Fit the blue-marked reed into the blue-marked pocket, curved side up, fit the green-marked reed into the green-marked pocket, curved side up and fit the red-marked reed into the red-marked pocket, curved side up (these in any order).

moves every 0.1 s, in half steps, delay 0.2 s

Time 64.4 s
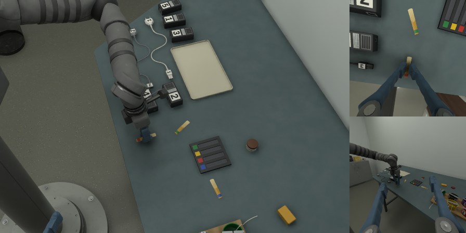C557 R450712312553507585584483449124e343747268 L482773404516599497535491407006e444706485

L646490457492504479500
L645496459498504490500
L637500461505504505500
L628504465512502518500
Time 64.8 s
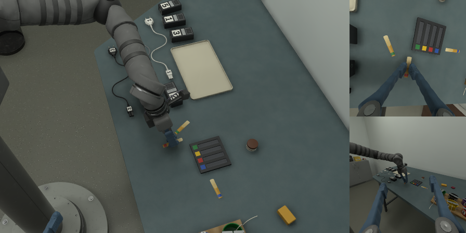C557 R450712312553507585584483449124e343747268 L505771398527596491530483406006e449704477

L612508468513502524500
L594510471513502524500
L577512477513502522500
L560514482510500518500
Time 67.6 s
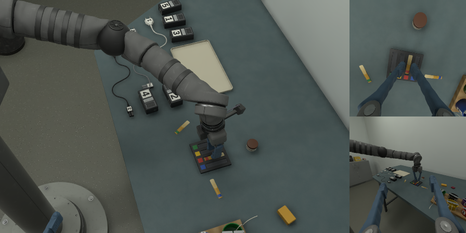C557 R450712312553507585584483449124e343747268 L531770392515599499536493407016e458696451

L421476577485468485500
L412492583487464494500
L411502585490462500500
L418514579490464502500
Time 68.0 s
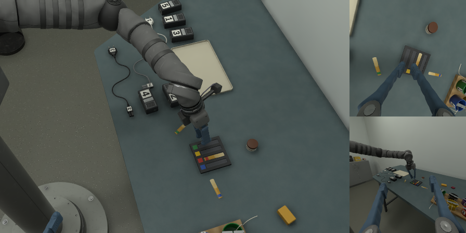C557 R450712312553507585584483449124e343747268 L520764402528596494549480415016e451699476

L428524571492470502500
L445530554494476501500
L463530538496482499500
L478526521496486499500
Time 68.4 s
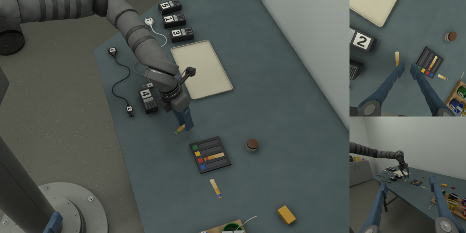C557 R450712312553507585584483449124e343747268 L508767415529595494564476427016e443702490

L488520513
L493514505
L498508502500498500500
hold
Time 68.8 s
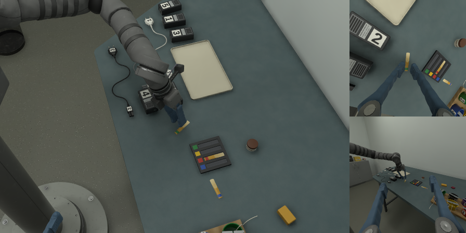C557 R450712312553507585584483449124e343747268 L504770419531595494569474432016e440704493

hold
L500500500
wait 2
L506506499504498507500
L510512498507498517500
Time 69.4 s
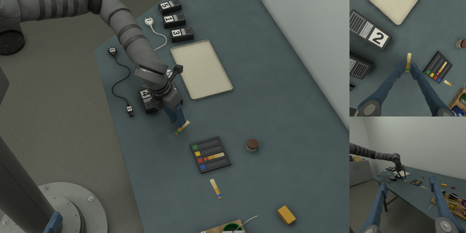C557 R450712312553507585584483449124e343747268 L504771419531595494569474433016e440705493

L516520497512498528500
L516522499512496532500
L512522498512496532500
L508522498512496528500
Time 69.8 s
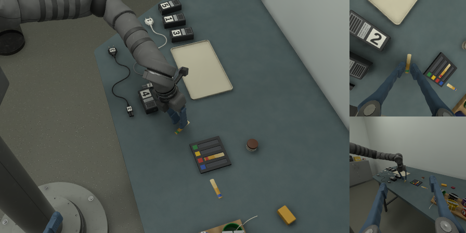C557 R450712312553507585584483449124e343747268 L506774418519598499572485433016e445703486

L504518499508498521500
L504516499505498513500
L502516500
L500516502
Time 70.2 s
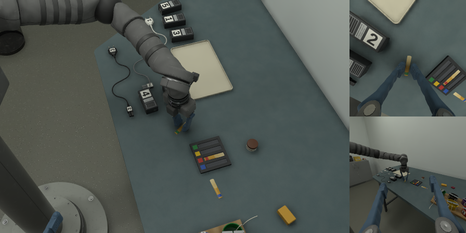C557 R450712312553507585584483449124e343747268 L507777418506600504575499433016e449702478

L500514500
hold
L500508500500500500492
hold
hold
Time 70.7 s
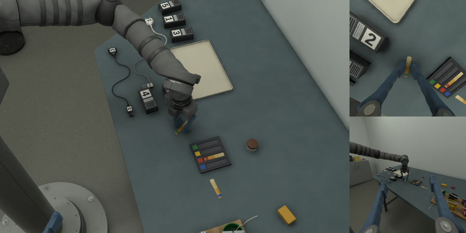C557 R449712312553507585584483449124e343747268 L507778418505600505575500434016e449702477

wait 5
L500500500
hold
hold
hold
L500500500500500500507
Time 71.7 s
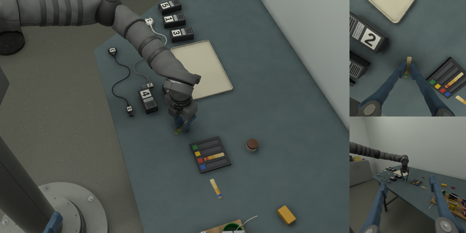C557 R450712312553507585584483449124e343747268 L507778418505600505575500434007e449702477

hold
hold
hold
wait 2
L500502500500500500494
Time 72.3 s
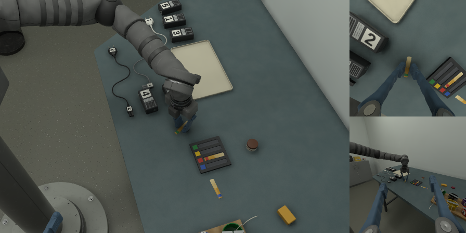C557 R450712312553507585584483449124e343747268 L507778418505600505575500434014e449702477

hold
hold
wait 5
L500500500500500500508
hold
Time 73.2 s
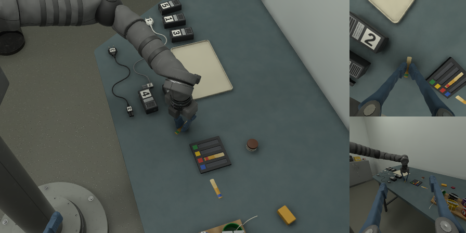C557 R450712312553507585584483449124e343747268 L507778418505600505575500434005e449702477

hold
hold
L500502502500500500494
hold
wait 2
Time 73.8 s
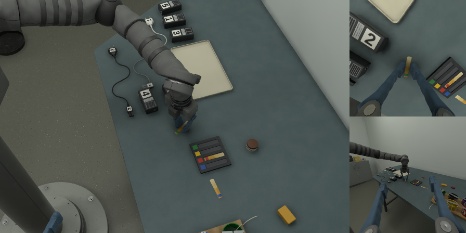C557 R450712312553507585584483449124e343747268 L507778418505600505575500434014e449702477

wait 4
L500506498500500500507
L498510498
L498512498
hold
L498512498502500500505
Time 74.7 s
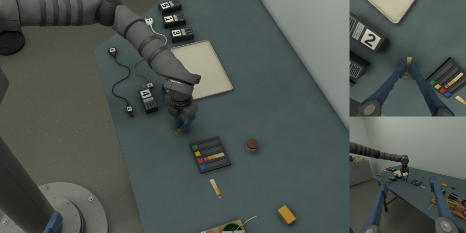C557 R449712312553507585584483449124e343747268 L507778418505600505575500434006e449703477

L496512503502500502496
hold
L498512500
hold
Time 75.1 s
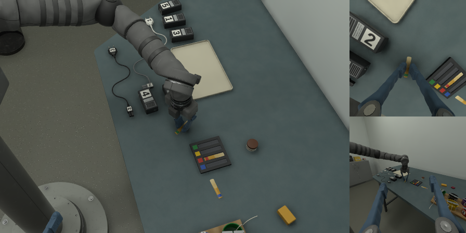C557 R449712312553507585584483449124e343747268 L507778418505600505575500434007e450702477

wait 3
L498502500
L500492500500502498500
L507482495499506494500
L516472487496512489500
L530470478494520481500
L539474472493528475500
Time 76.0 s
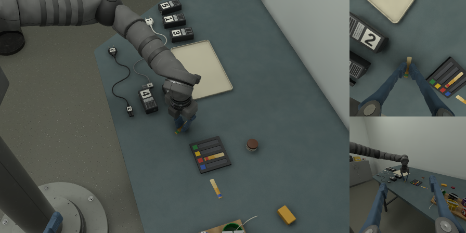C557 R450712312553507585584483449124e343747268 L508777418506600505574499433007e449702478

L546482466493532473500
L549486462495534476500
L555492459499536484500
L559494456505538495500
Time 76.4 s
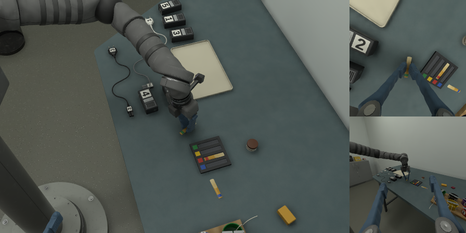C557 R450712312553507585584483449124e343747268 L514773413519598499562488423007e449702478

L555500457510538508500
L549504462512536518500
L540506468513530522500
L533508473511524522500
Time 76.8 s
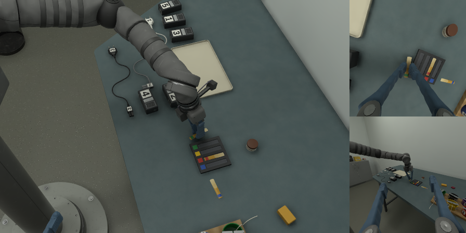C557 R450712312553507585584483449124e343747268 L523773407520598498545489411007e454699467

L524510479507518517500
L517512484504512511500
L510512490
L505510495502504502500
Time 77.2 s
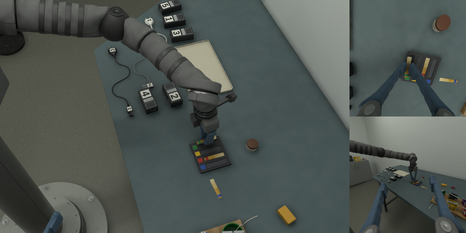C557 R450712312553507585584483449124e343747268 L528774402508600501533498406007e458697451

L502508498
hold
hold
hold
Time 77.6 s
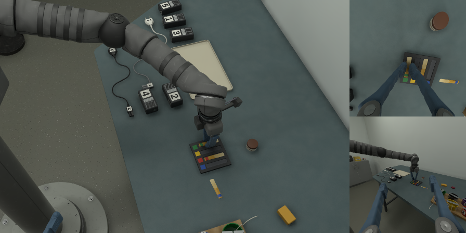C557 R450712312553507585584483449124e343747268 L529776402506600502531500405007e458697448

hold
L500500502500500500506
hold
hold
L500500500
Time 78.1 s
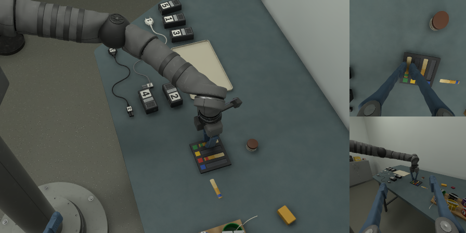C557 R450712312553507585584483449124e343747268 L529776402507600502531500405008e458697448

hold
hold
L501488496500504498503
L501476494499510494500
L502466487500520490500
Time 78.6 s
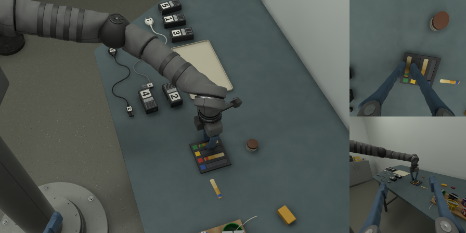C557 R450712312553507585584483449124e343747268 L529776402507600502531500405016e458697449

L503464483499528486500
L505464475500536482500
L506466468500542480500
L504470460500544480500
